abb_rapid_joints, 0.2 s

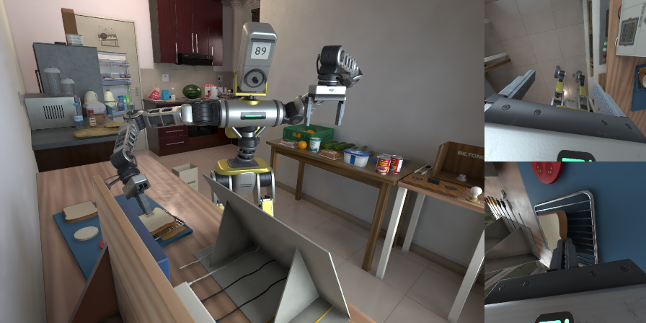R joints 110 108 -128 105 -68 44 35, 362 -449 55, 51 38 -77, -62 -45 -64, 3. L joints 137 32 -111 88 -52 97 -129, 425 151 368, 0 0 -100, 0 -100 0, 110. Torso joints 437. Base. Camera 1183 -336 517, -91 25 -33, 25 97 3
T_ROB_R: MoveAbsJ [109.6,108.2,-128.1,104.6,-67.8,44.2,35.4], vmax, fine, tool0;
T_ROB_R: g_MoveTo 3.3;
T_ROB_L: MoveAbsJ [136.7,31.7,-111.3,88.0,-51.6,97.4,-128.6], vmax, fine, tool0;
T_ROB_L: g_MoveTo 110.0;
Set_torso [436.8];
Set_base [0.0,0.0,0.0];

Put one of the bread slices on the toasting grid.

T_ROB_R: MoveAbsJ [106.6,107.5,-127.4,104.0,-65.8,42.3,33.3], vmax, fine, tool0;
T_ROB_R: g_MoveTo 6.4;
T_ROB_L: MoveAbsJ [136.8,31.6,-111.2,87.9,-51.6,97.5,-128.7], vmax, fine, tool0;
Set_torso [436.0];
